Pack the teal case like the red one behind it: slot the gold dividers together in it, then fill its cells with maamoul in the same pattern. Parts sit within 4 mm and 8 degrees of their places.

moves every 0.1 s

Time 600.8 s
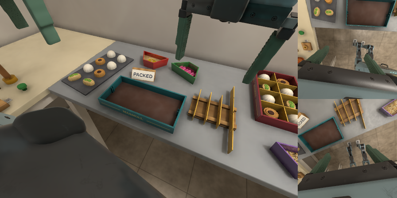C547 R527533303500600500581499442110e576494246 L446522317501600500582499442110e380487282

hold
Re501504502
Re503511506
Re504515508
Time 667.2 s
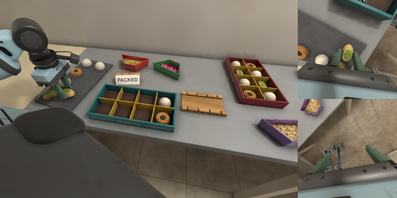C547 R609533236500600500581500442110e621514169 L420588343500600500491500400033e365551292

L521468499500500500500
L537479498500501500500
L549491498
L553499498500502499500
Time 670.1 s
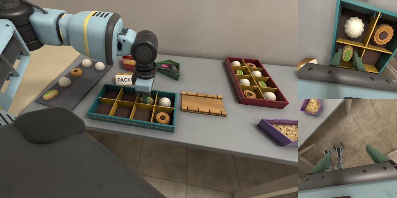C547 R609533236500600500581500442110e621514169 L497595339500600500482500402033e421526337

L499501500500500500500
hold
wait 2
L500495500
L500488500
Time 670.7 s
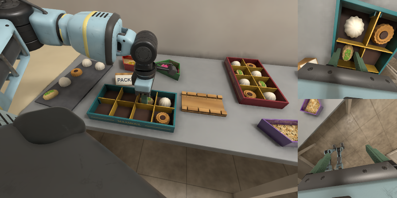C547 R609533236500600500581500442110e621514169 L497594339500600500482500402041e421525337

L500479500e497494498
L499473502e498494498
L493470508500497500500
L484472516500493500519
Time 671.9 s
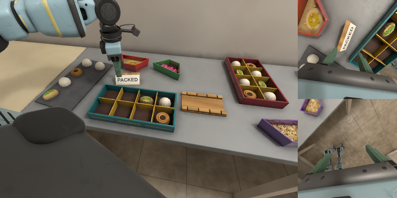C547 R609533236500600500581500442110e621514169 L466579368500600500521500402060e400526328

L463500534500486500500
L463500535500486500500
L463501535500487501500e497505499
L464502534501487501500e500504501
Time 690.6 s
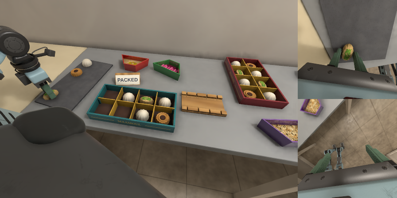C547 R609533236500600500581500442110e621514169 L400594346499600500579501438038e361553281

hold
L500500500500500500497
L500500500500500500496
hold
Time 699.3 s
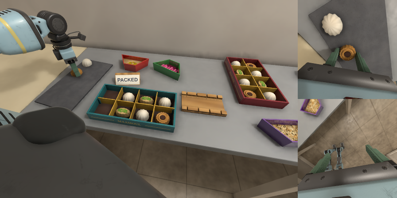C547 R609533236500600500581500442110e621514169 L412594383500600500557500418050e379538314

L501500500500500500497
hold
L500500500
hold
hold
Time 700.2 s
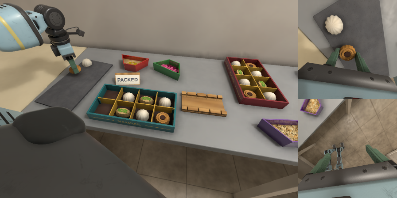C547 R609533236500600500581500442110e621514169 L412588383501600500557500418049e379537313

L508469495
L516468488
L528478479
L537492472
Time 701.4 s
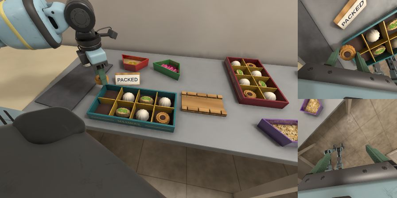C547 R609533236500600500581500442110e621514169 L456578350499600501557501418049e385532319

L524515481499500499500
L512516491
L504511497
hold
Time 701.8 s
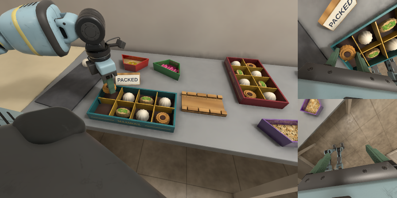C547 R609533236500600500581500442110e621514169 L461584346500600500557500418049e388531322

hold
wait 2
L499502500
L499506499
L500512499
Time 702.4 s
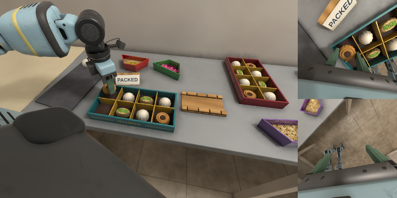C547 R609533236500600500581500442110e621514169 L461584346500600500557500418049e388532321

L500516499
L500518500
L500517500
L500514500
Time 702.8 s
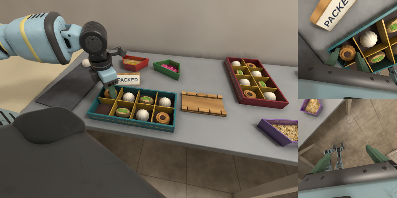C547 R609533236500600500581500442110e621514169 L461591346500600500557500418049e388533322

L500510500500500499504
hold
L500501500500500500500
L500500500
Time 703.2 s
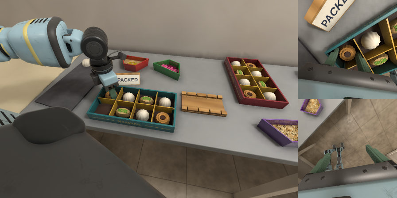C547 R609533236500600500581500442110e621514169 L461595346500600500557500418053e388533322

hold
hold
L500494500
L500488500
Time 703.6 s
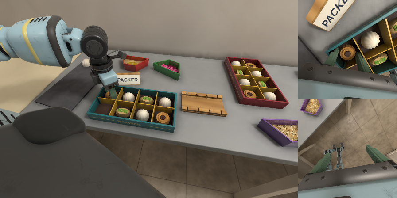C547 R609533236500600500581500442110e621514169 L461594346500600500557500418053e388533322

L500479500
L499473502
L494470509
L487473518500499500507
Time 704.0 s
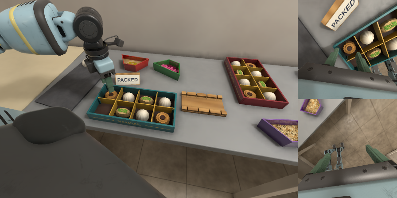C547 R609533236500600500581500442110e621514169 L459582348500600500557500418053e387531321

L479484529
L473494537500498501500
L470500540
L470501541501498501500e497505499
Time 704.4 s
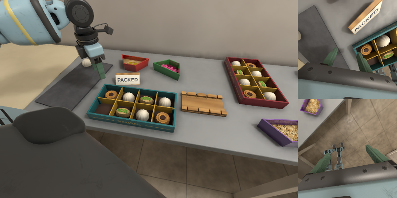C547 R609533236500600500581500442110e621514169 L448579364500600499559499419060e385531319

L471500540
L470500540500498500500
L470500541501498500500
L470500541501498501500
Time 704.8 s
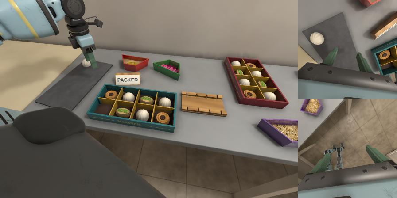C547 R609533236500600500581500442110e621514169 L435579381501600500562499421060e387532320

L470500541
L471501541501498501500
L472506539
L475511535e521501515
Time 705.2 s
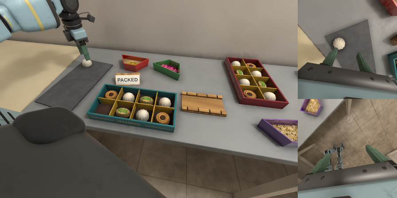C547 R609533236500600500581500442110e621514169 L422580398500600500563500423060e393529325

L483514524501499501500
L491516512
L497510505
L499504501500500500500
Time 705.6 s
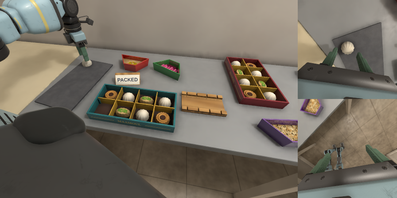C547 R609533236500600500581500442110e621514169 L419585403500600500564500423060e398531328

hold
hold
hold
L501505501500500500497
L502511501500500500496
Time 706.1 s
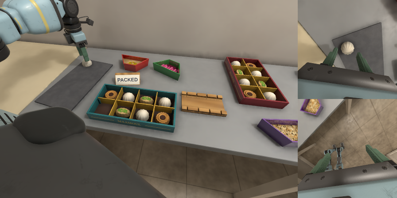C547 R609533236500600500581500442110e621514169 L419585403500600500564500423059e398531328

L501515500
L500515500500500500497
L500514500
L500511500500500500497
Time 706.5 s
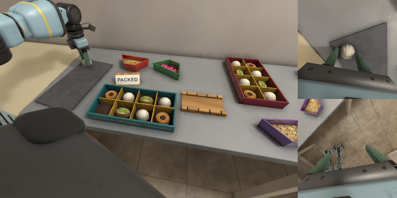C547 R609533236500600500581500442110e621514169 L419592403500600500564500423053e399533329

L501506500
hold
hold
L500500500500500500497
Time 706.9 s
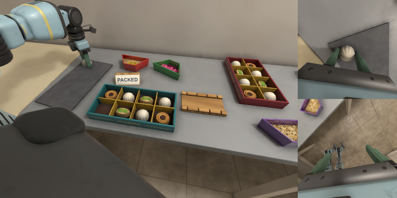C547 R609533236500600500581500442110e621514169 L419594403500600500564500423050e399533329

L499500500500500500496
hold
L500500500500500500497
hold
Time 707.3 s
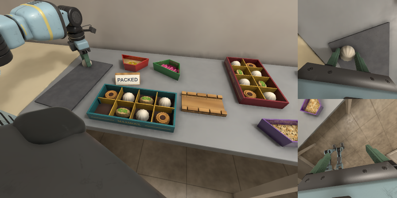C547 R609533236500600500581500442110e621514169 L419594403500600500564500423045e399533329

L500500500500500500496
L500500500500500500509
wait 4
L500495500
L500489500
L500481500
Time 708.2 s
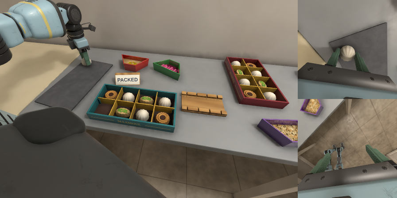C547 R609533236500600500581500442110e621514169 L419591403500600500564500423045e399532329

L501475499
L505469491
L510468482
L516479469500501500500
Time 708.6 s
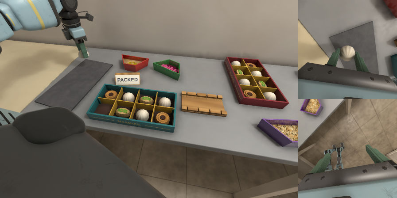C547 R609533236500600500581500442110e621514169 L422578398500600501564501423045e395529326

L521492459
L523499454499502499500
L524500453
L525501453499502499500
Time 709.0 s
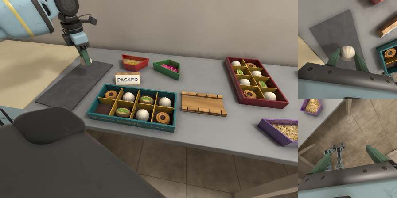C547 R609533236500600500581500442110e621514169 L430577381500600501562501422045e385532319

L525501453
L524501453499501499500
L525500452499501499500
L525501453499502500500
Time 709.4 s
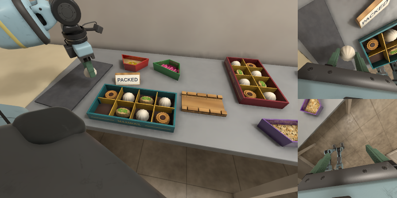C547 R609533236500600500581500442110e621514169 L441577361500600501561501420045e380535314

L525501453499502500500
L524501452
L524501453499501499500
L523504455499502499500
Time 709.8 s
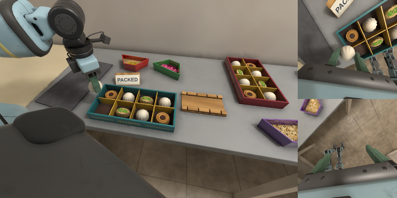C547 R609533236500600500581500442110e621514169 L452578338500600501558501419045e380534314

L521509459e506498507
L515513471e505501507
L508516484499501499500
L503511494499501499500
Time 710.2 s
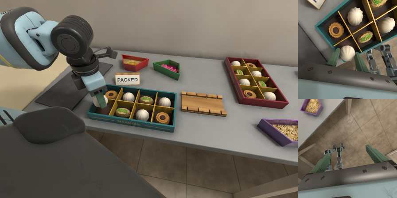C547 R609533236500600500581500442110e621514169 L458584328500600501557501418045e382534316

hold
hold
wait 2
L500502501
L500506501500500501500
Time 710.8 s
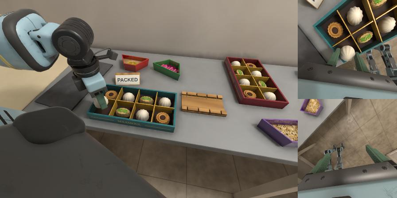C547 R609533236500600500581500442110e621514169 L458584328500600500557500418045e382535316

L500512500
L500516500
L500518500
L500517500
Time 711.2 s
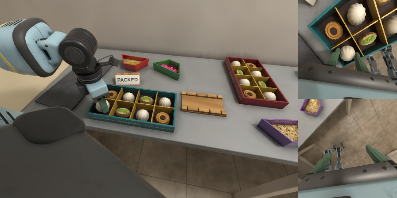C547 R609533236500600500581500442110e621514169 L458590328499600500557501418045e382535316

L500514499
L500510499500500499510
L500506500500500500506
hold
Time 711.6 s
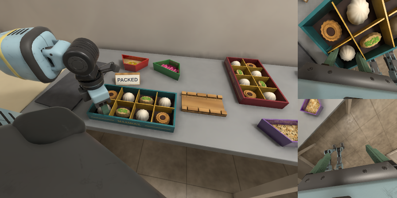C547 R609533236500600500581500442110e621514169 L458595328500600500557500418051e382536316

L500500500500500500500
hold
hold
hold
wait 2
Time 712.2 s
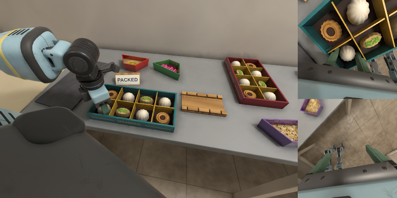C547 R609533236500600500581500442110e621514169 L458595328500600500557500418051e382536316

L500494500
L500488500
L500480501
L500473501
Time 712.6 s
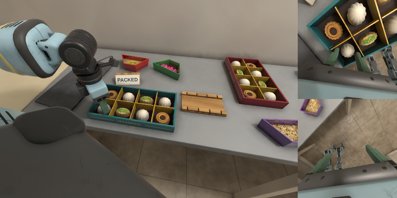C547 R609533236500600500581500442110e621514169 L458589328500600500557500418051e382535316

L498466504
L495463510
L490467520
L485472529
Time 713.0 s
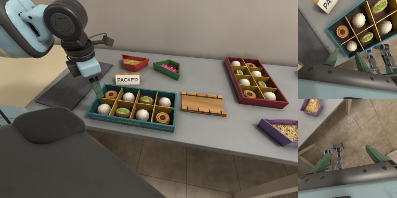C547 R609533236500600500581500442110e621514169 L455574334500600500557500418051e381533316

L482479536
L480484540
L479487541
L479488540
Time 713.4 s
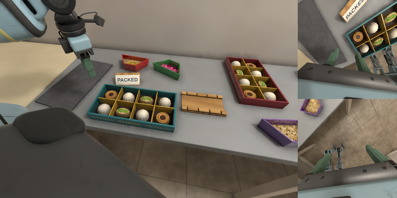C547 R609533236500600500581500442110e621514169 L447567349501600499557499418051e381532315

L480488539501499501500
L482488537
L486491528
L490494518e504501505
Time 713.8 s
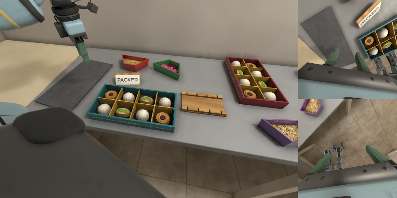C547 R609533236500600500581500442110e621514169 L439562363501600500557499418051e383530316

L495497509e503502503
hold
hold
L500500500
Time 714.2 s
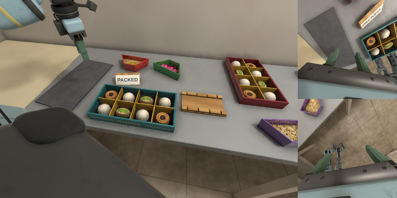C547 R609533236500600500581500442110e621514169 L438562366500600500558500418051e383531317

hold
hold
hold
hold
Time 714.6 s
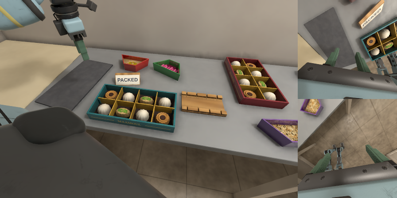C547 R609533236500600500581500442110e621514169 L438562366500600500558500418051e383531317

hold
hold
hold
hold
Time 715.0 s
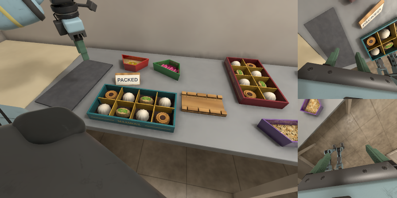C547 R609533236500600500581500442110e621514169 L438562366500600500558500418051e383531317

done
